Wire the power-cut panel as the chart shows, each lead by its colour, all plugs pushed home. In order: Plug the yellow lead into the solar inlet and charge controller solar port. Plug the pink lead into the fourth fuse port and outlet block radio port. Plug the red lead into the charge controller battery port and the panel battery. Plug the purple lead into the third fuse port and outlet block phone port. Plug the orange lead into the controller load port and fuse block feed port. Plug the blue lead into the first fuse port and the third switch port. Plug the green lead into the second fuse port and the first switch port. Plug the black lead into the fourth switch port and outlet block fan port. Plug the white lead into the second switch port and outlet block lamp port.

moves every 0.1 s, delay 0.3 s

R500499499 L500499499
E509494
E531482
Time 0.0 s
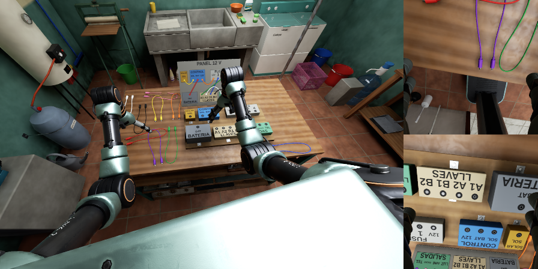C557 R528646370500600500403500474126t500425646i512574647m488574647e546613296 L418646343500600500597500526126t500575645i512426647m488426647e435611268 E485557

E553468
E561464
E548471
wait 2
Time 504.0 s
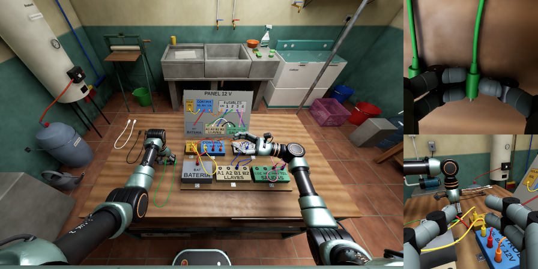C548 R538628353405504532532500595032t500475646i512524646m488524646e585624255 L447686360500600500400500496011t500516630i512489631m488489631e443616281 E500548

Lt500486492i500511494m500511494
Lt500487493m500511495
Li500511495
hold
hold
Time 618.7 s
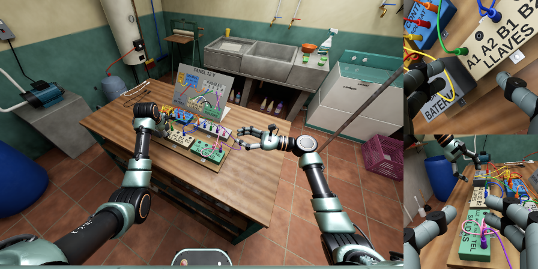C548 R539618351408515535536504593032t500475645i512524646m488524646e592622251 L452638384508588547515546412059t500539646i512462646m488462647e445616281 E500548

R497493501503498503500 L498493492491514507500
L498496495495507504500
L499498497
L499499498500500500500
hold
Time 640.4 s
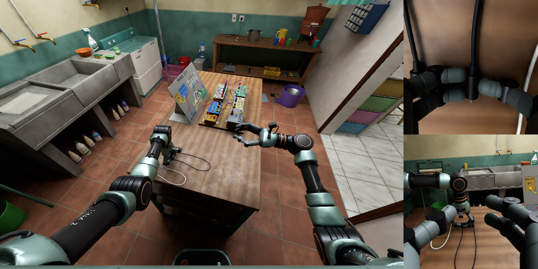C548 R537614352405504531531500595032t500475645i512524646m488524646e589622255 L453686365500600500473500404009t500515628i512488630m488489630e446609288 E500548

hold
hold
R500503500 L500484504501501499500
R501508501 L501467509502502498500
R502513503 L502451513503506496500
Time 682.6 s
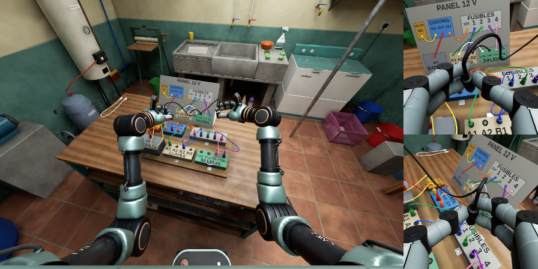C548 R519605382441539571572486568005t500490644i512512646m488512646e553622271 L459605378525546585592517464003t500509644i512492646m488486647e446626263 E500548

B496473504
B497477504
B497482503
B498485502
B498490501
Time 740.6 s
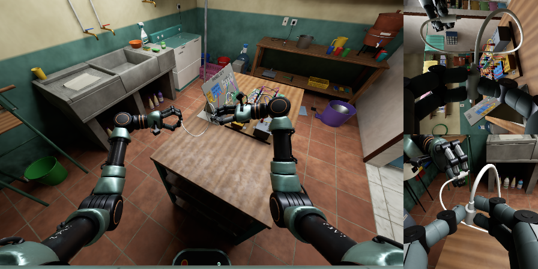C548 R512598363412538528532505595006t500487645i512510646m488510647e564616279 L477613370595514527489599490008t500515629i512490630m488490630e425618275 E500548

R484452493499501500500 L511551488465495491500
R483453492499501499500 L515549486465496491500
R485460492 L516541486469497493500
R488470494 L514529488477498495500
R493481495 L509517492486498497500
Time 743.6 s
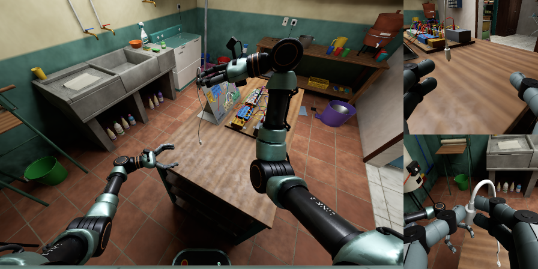C548 R499559360413541529534506594006t500487645i512510646m488510647e549599296 L461656353595505530530503405084t500554646i512453647m488454646e419624262 E500548

L501498499t500491500i500512500m500512500
Lt500491500i500505500m500505500
Lt500488500i500505500m500505500
Lt500488500i500504500m500503500
Lt500488500
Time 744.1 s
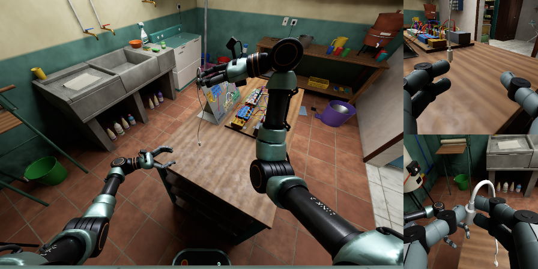C548 R499559360413541529534506594006t500487645i512510646m488510647e549599296 L460656352595503530530500404052t500541646i512471647m488472647e417623262 E500548

Lt500496499i500505499m500505499
Lt500499500i500501500m500501500
Lt500498500
hold
hold
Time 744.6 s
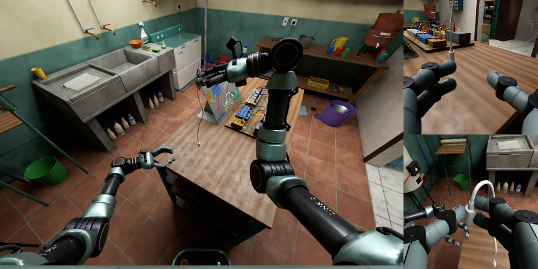C548 R499559360413541529534506594006t500487645i512510646m488510647e549599296 L460656352595503530530500404034t500527646i512476647m488476646e418623262 E500548

hold
hold
hold
hold
hold
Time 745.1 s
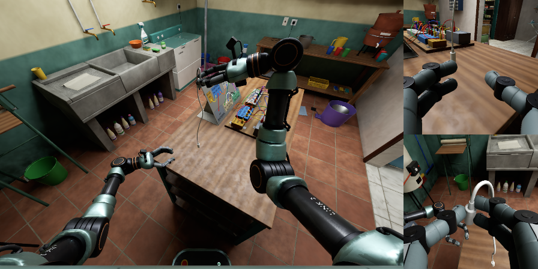C548 R499559360413541529534506594006t500487645i512510646m488510647e549599296 L460656352595503530530500404032t500525646i512476647m488477646e418623262 E500548

hold
hold
hold
hold
hold
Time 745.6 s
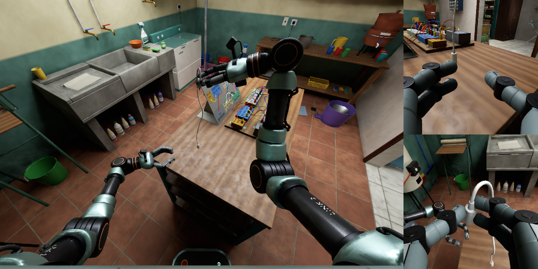C548 R499559360413541529534506594006t500487645i512510646m488510647e549599296 L460656352595503530530500404032t500525646i512476647m488477646e418623262 E500548

hold
hold
hold
hold
hold
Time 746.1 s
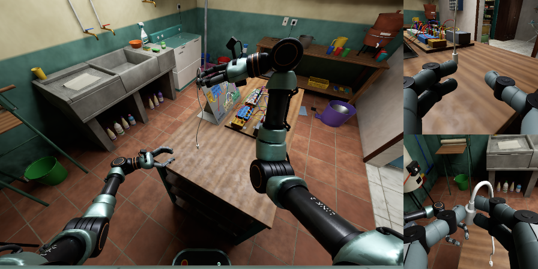C548 R499559360413541529534506594006t500487645i512510646m488510647e549599296 L460656352595503530530500404032t500525646i512476647m488477646e418623262 E500548

hold
hold
hold
hold
L510501506498500503500
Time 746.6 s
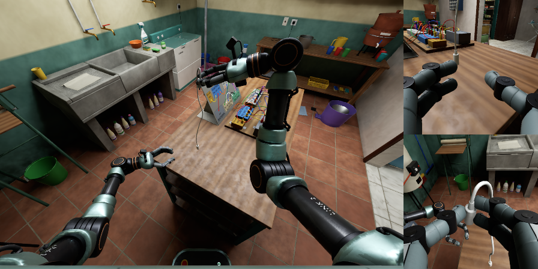C548 R499559360413541529534506594006t500487645i512510646m488510647e549599296 L460656352595503530530500404032t500525646i512476647m488477646e418623262 E500548

L521503515496500507500
L531504523495500510500
L537505528494500512500
L540504528495499511500
L539503525497499510500
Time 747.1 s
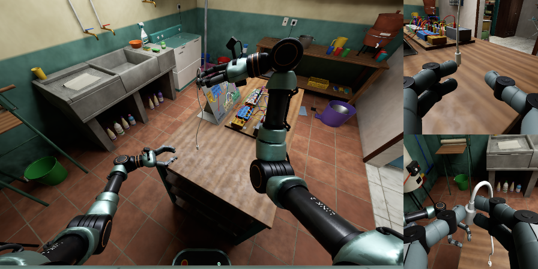C548 R499559360413541529534506594006t500487645i512510646m488510647e549599296 L464657356595508529530498404032t500525646i512476647m488477646e420623265 E500548

L533503518498500507500
L524503510499500504500
L513502503
hold
hold
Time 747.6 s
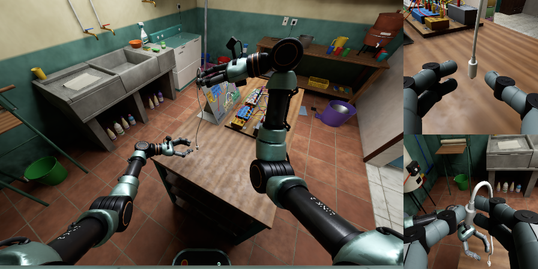C548 R499559359413541529534506594006t500487645i512510646m488510647e549599295 L484660370592527528530496405032t500525646i512476647m488477646e434618278 E500548

hold
hold
hold
hold
hold
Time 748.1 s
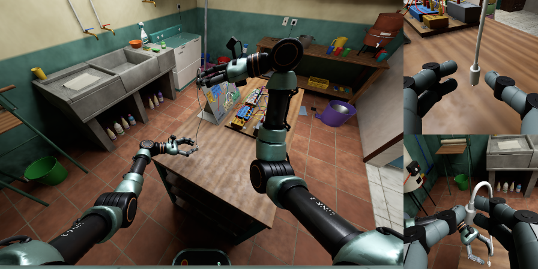C548 R499559359413541529534506594006t500487645i512510646m488510647e549599296 L486661370592528528530497405032t500525646i512476647m488477646e435618278 E500548

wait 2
L508501499499500501500t500499500i500501500
L515503500498500502500t500495498i500503499m500503499
L513501500498500502500t500496500i500503500m500503500
Lt500495500i500505500m500504500
Lm500504501
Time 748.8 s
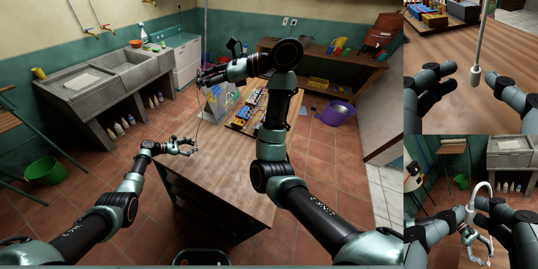C548 R499559359413541529534506594006t500487645i512510646m488510647e549599296 L489662370591530528530496405030t500524646i512477647m488477646e437617279 E500548

Lt500495500i500505500m500504500
Lt500495500i500505500m500505500
Lt500495500i500505500m500505500
Lt500495500i500505500m500505500
Lt500495500i500505500m500505500
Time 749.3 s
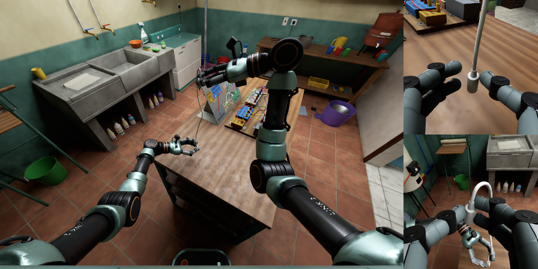C548 R499559359413541529534506594006t500487645i512510646m488510647e549599296 L490662371591531528531495405019t500518645i512482646m488482647e438617279 E500548

Lt500495500i500505500m500505500
Lt500500499i500505500m500501500
Lt500497499i500502499m500502499
Lt500492497i500506498m500507498
Lt500487495i500508496m500510496
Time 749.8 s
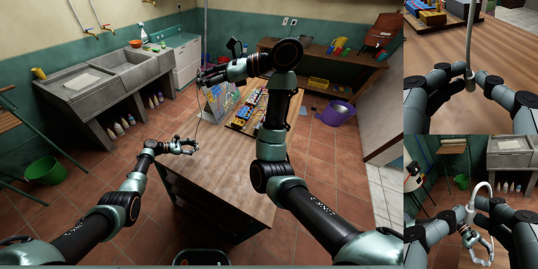C548 R499559359413541529534506594006t500487645i512510646m488510647e549599295 L490662371591531528531495405008t500513646i512488647m488487647e438617279 E500548

Lt500487495
hold
Li500508497
hold
hold
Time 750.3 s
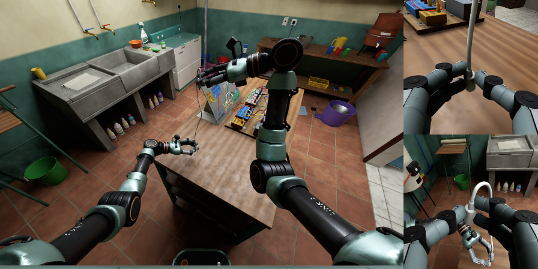C548 R499559359413541529534506594006t500487645i512510646m488510647e549599295 L490662371591531528531495405006t500512646i512490646m488488647e438617279 E500548

hold
L501499498
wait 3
R506507504t500516493i500488495m500487495 L491489502t500483492i500512495m500513495
R512516509t500518491i500486494m500485493 L480479505500499501500t500481491i500514494m500515494
R517525513500501500500t500519491 L471469508499498503500t500481490m500516493
R519530516500502500500 L468461508497496506500t500481490
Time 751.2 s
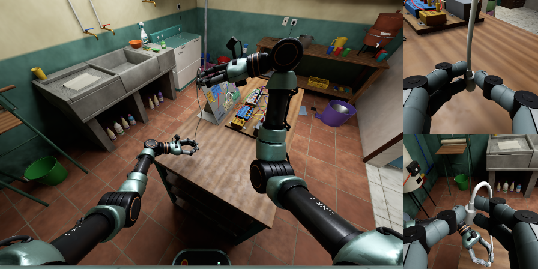C548 R499559359413541529534506594006t500487645i512510646m488510647e549599295 L490662370591531528531495405006t500512646i512490646m488488647e438617279 E500548

R518531516501504500500 L472459507496492511500
R515528514501505500500 L481463504496487515500
R515529513502507499500 L485462505497482515500
R515532515502509499500 L486460506499476513500
R514535516503511498500 L485457505502471509500
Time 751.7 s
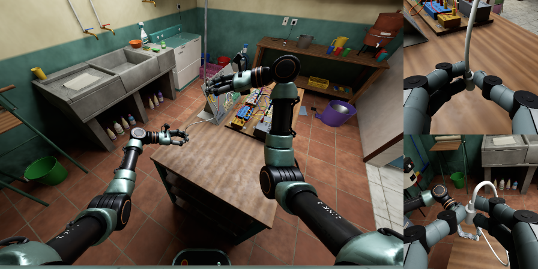C548 R508572367414541532537506593005t500487645i512509646m488510646e557604292 L477646375585541532538495408005t500511645i512490646m488488647e431619276 E500548

R512538516504513498500 L483453503505469505500
R511538514505516496500 L479450499508469501500
R510538512506518495500 L477450496510471498500
R509532508506517495500 L479457494509476497500
R508524505505514496500 L483467494508482497500
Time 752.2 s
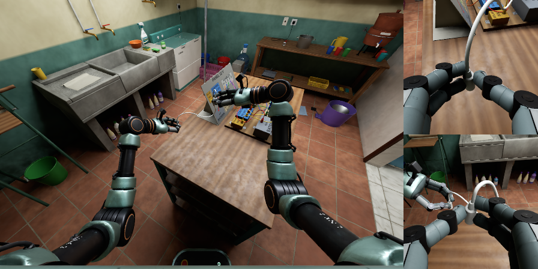C548 R515590376422541548552501585005t500487645i512509646m488510646e560613284 L467625379553555564574506433005t500510645i512490646m488488647e435624267 E500548

R505513503504509497500 L490481496505490498500
R502506501 L496492498502495499500
hold
R500499499500501500500
hold
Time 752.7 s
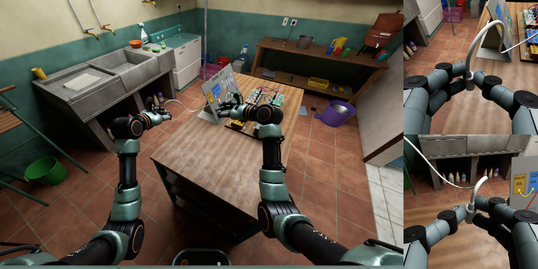C548 R520605382440540569572489568005t500487645i512509646m488509646e554621272 L457606377526543586594509467005t500510645i512490646m488488647e442627262 E500548

R500498498
B500500499
B500497492
B499490480
B498483465
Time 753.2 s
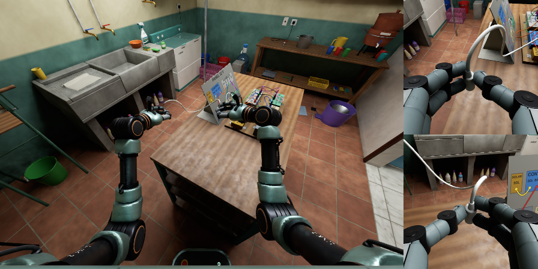C548 R520606382442541570573489567005t500487645i512509646m488509646e554622271 L457605377525543587594509469005t500510645i512490646m488488647e443627262 E500548

B497477452
B496473441
B495469432
B494466427
B494466427
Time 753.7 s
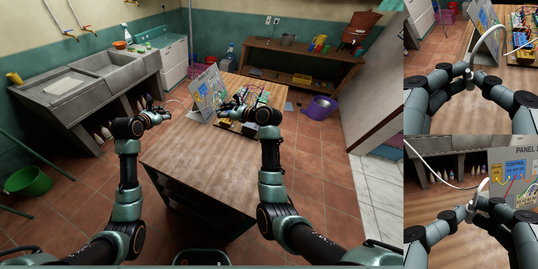C548 R521606382442541570573488567005t500487645i512509646m488509646e558622270 L457606377525543587594509468005t500510645i512490646m488488647e447627262 E500548

B494467428
B494469431
B496474441
B497479452
B498484464
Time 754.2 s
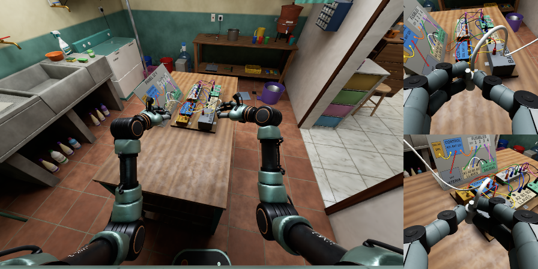C548 R520606382441540570573489567005t500487645i512509646m488509646e554622271 L457605377525543587594509468005t500510645i512490646m488488647e443627261 E500548

B498491480
hold
hold
hold
hold
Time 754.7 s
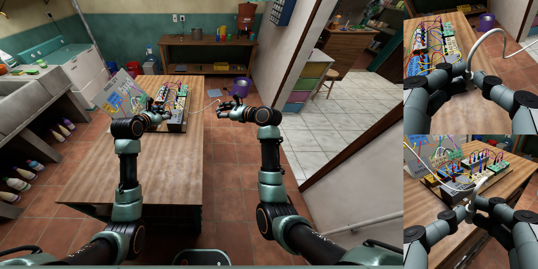C548 R520606382441540570573489567005t500487645i512509646m488509646e552621271 L456605377525543587594509469005t500510645i512490646m488488647e441627261 E500548

hold
hold
hold
hold
hold
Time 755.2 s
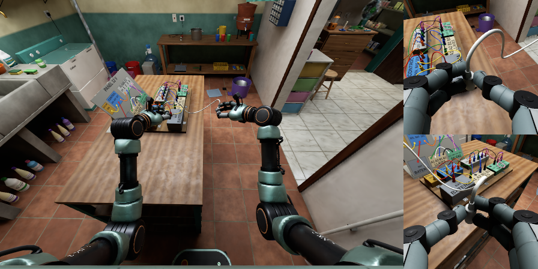C548 R520606382442541570573489567005t500487645i512509646m488509646e554621271 L457605377525543587594509468005t500510645i512490646m488488647e443627261 E500548

B500499501
B500497505
B500493512
B500488519
B500483526
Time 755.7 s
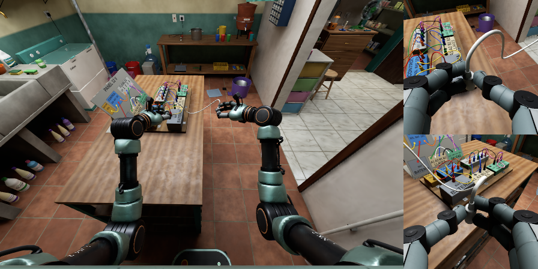C548 R520606382442541570573489567005t500487645i512509646m488509646e554622272 L457605377525543587594509468005t500510645i512490646m488488647e443627261 E500548

B500479533
B501476540
B501472545
B501468552
B502465557
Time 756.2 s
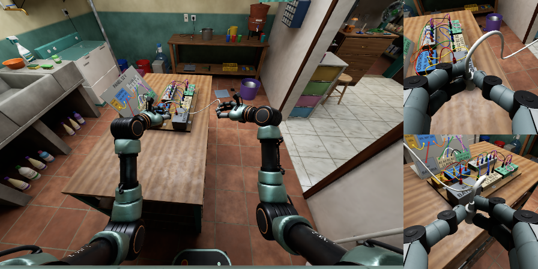C548 R520606382442541570573489567005t500487645i512509646m488509646e554622272 L457605377525543587594509468005t500510645i512490646m488488647e444627261 E500548

B502462562
B502459567
B502455573
B503453576
B503451579
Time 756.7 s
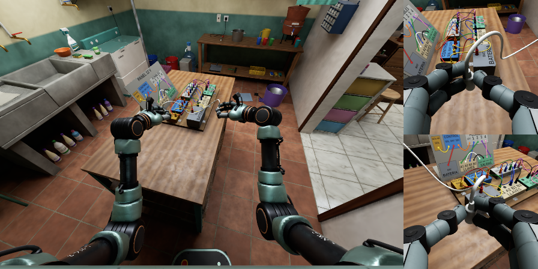C548 R520606382442541570573489567005t500487645i512509646m488509646e554621272 L457605377525543587594509468005t500510645i512490646m488488647e443627262 E500548

B504451580
B504449583
B504448584
B504447587
B504448586
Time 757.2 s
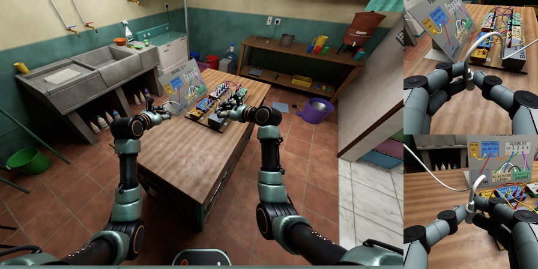C548 R520606382442540570573489567005t500487645i512509646m488509646e554622272 L457605378525543587594509468005t500510645i512490646m488488647e443627262 E500548

B503448585
B503447586
B504448584
B504450580
B503451579
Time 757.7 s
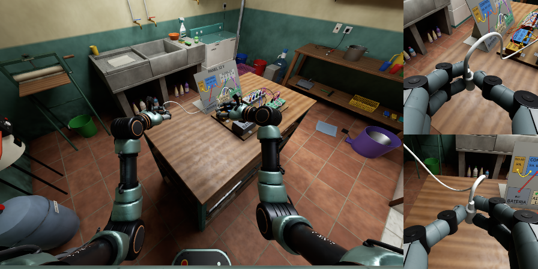C548 R520606382442541570573489567005t500487645i512509646m488509646e554621272 L457605377525543587594509468005t500510645i512490646m488488647e443627262 E500548

B503454575
B503457571
B502460567
B501462562
B501465556
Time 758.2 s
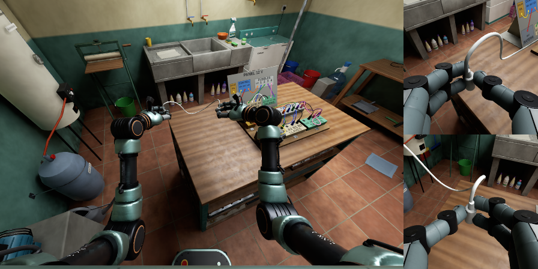C548 R520606382442540570573489567005t500487645i512509646m488509646e553621272 L456605377525543587594509468005t500510645i512490646m488488647e442627262 E500548

B501469549
B501473544
B501477539
B501481532
B500485524
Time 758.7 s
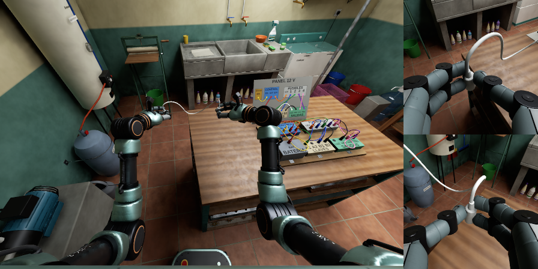C548 R520606382442540570573489567005t500487645i512509646m488509646e553622272 L457605377525543587594509468005t500510645i512490646m488488647e442627262 E500548

B500489518
B500494510
hold
hold
hold
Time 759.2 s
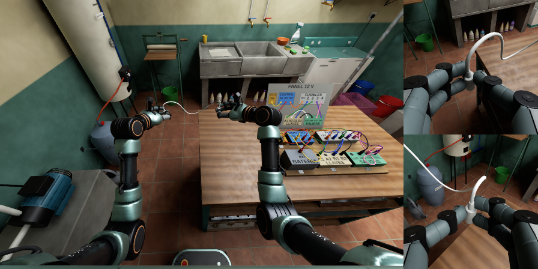C548 R520606382442540570573489567005t500487645i512509646m488509646e553621271 L457605377525543587594509468005t500510645i512490646m488488647e443627261 E500548

B500499501
B499496501
B499491501
B498486502
B498481503
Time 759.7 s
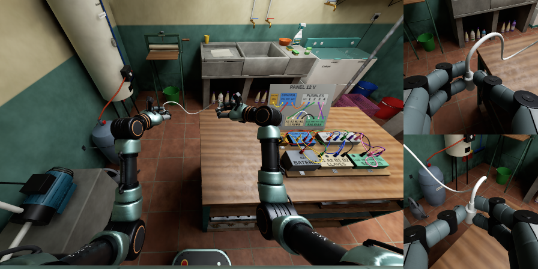C548 R520606382442541570573489567005t500487645i512509646m488509646e554622271 L457606377525543587594509468005t500510645i512490646m488488647e444627261 E500548

B497477504
B496472505
B495468505
B495464506
B495460507
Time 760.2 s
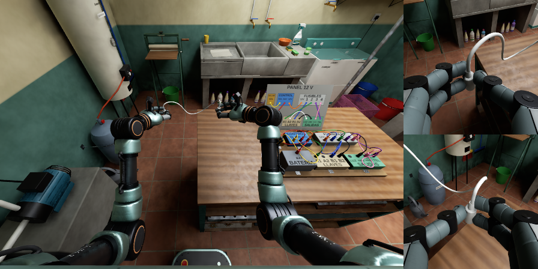C548 R520606382442541570573488567005t500487645i512509646m488509646e554622271 L457605377525543587594509468005t500510645i512490646m488488647e443627262 E500548

B495456507
B494452508
B493448509
B493446509
B492441510
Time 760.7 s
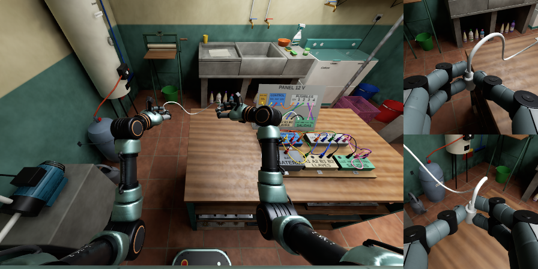C548 R520606382442541570573488567005t500487645i512509646m488509646e554622272 L457606377525543587594509468005t500510645i512490646m488488647e444627262 E500548

B492438510
B491436510
B492435511
B491431512
B491430512
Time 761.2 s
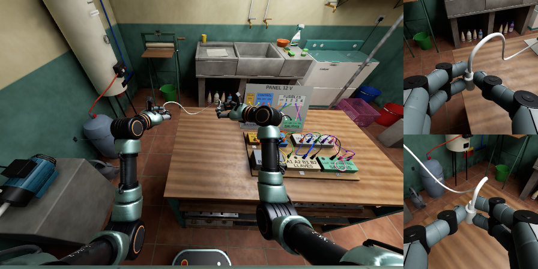C548 R520606382442541570573488567005t500487645i512509646m488509646e554622271 L457605377525543587594509468005t500510645i512490646m488488647e444627262 E500548

B491428512
B491427512
B490425512
B490425512
B490424513
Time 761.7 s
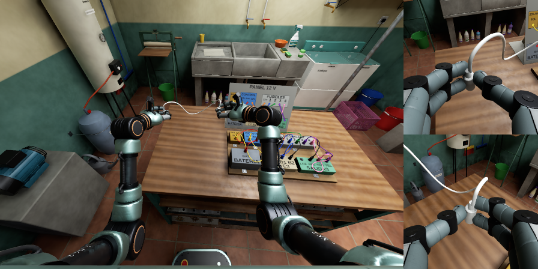C548 R520606382442541570573489567005t500487645i512509646m488509646e554621272 L457605377525543587594509468005t500510645i512490646m488488647e443627262 E500548

B490424513
B490424513
B491426512
B491424512
B491424513
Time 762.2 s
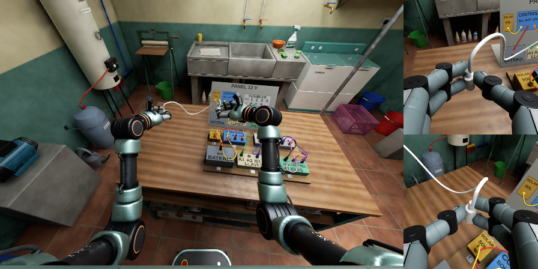C548 R520606382442541570573489567005t500487645i512509646m488509646e554621271 L457605377525543587594509468005t500510645i512490646m488488647e443627262 E500548

B491428512
B490428512
B491430512
B491432511
B492434511
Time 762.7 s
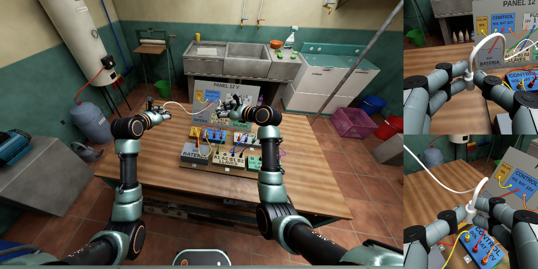C548 R520606382442540570573489567005t500487645i512509646m488509646e557621271 L457605377525543587594509468005t500510645i512490646m488488647e446627261 E500548

B492437511
B492441510
B492444509
B493446509
B494449509
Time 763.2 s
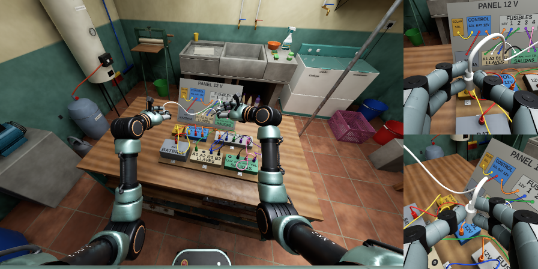C548 R520606382441540570573489567005t500487645i512509646m488509646e556621271 L456605377525543587594509468005t500510645i512490646m488488647e445627261 E500548

B494454508
B494458507
B495462506
B496466505
B496470505
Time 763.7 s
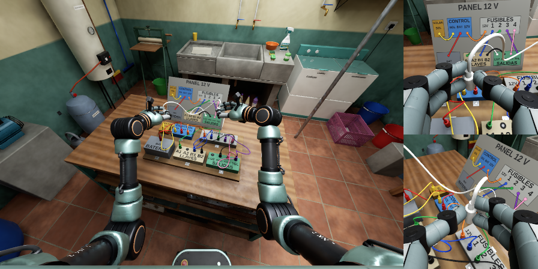C548 R520606382441540570573489567005t500487645i512509646m488509646e555621271 L456605377525543587594509468005t500510645i512490646m488488647e444627261 E500548

B496475504
B497479503
B498483503
B498488502
B499493501
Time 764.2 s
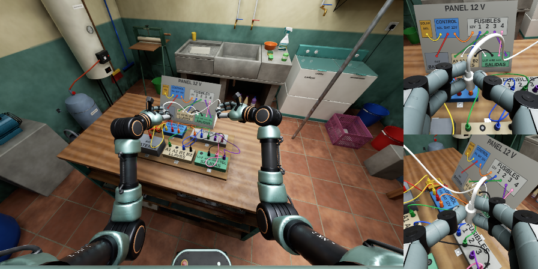C548 R520606382441540570573489567005t500487645i512509646m488509646e554621271 L456605377525543587594509468005t500510645i512490646m488488647e443627261 E500548

hold
hold
hold
hold
hold
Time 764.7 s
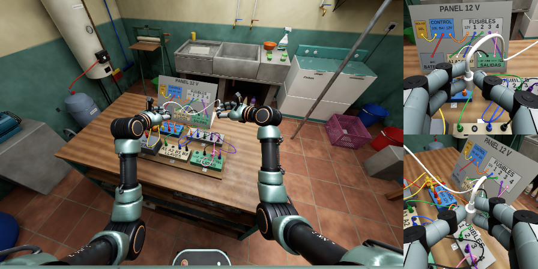C548 R520606382441540570573489567005t500487645i512509646m488509646e553622272 L456605377525543587594509468005t500510645i512490646m488488647e442627262 E500548

R501500498 L501501499
R500507499 L501512500
R499516500 L502526501500501500500
R499524501500499500500 L502539500
R500530500 L502548500
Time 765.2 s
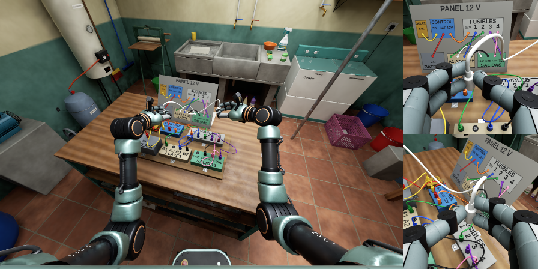C548 R520606382442540570573489567005t500487645i512509646m488509646e553622271 L457606378525543587594509468005t500510645i512490646m488488647e443627261 E500548

R502532499 L502552499501501500500
R502532498 L502552497
R502532498 L500552495500500500500
R502531497 L499551495
R502524497500501500500 L498540496500499500500
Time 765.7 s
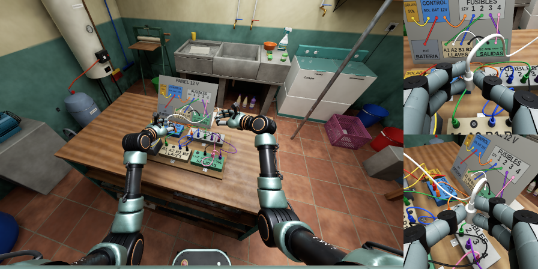C548 R520619382441541570572489568005t500487645i512509646m488509646e554624267 L458627378526543587594509467005t500510645i512490646m488488647e443630253 E500548

R502517497 L499528496
R501508498 L499513497
L500503498
hold
hold
